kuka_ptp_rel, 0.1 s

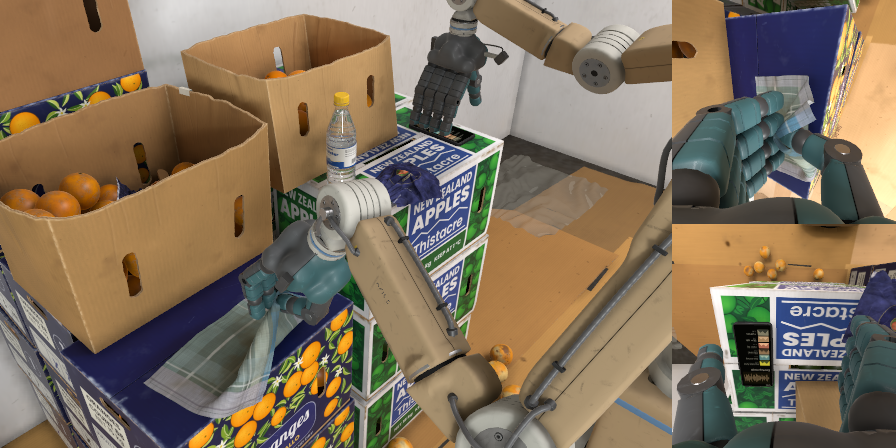R joints 59 21 49 20 -108 -87, 681 -310 1003, 0 0 -100, 0 100 0, 156, tips 0 -96 181, 43 93 184, 14 93 184, -14 93 184, -43 93 184. L joints 7 33 115 25 -88 22, 528 372 938, 51 6 -86, -85 -12 -51, 0, tips 0 6 175, 43 -11 183, 14 -11 183, -14 -11 183, -43 -11 183. Torso joints 585. Camera -17 809 1569, 57 -59 -57, -72 -70 0

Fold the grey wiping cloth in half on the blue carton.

R: PTP_REL {A1 -0.04, A2 0.01, A3 0.10, A4 0.01, A5 -0.05, A6 0.02}
L: PTP_REL {A1 4.06, A2 -0.61, A3 -4.98, A4 0.26, A5 -1.99, A6 -1.08}
